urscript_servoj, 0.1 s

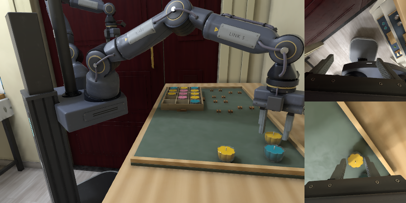R joints 55 50 -36 44 23 72 -85, 270 -767 896, 0 0 -100, 11 -99 0, 47. L joints -32 -2 -7 117 -19 75 32, 308 162 1097, 0 0 -100, 0 -100 0, 110. Torso joints 536. Base. Camera -286 -938 1166, 59 74 -32, 77 -63 -5
servoj([0.9543, 0.8786, -0.6365, 0.7693, 0.4070, 1.2550, -1.4775]) # right
rq_move(146) # right
servoj([-0.5628, -0.0305, -0.1210, 2.0386, -0.3310, 1.3040, 0.5577]) # left
rq_move(0) # left
set_torso([0.536])
set_base([0.000, 0.000, 0.0000])

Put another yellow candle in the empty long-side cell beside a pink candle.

rq_move(178) # right
set_base([0.000, 0.000, 0.0003])
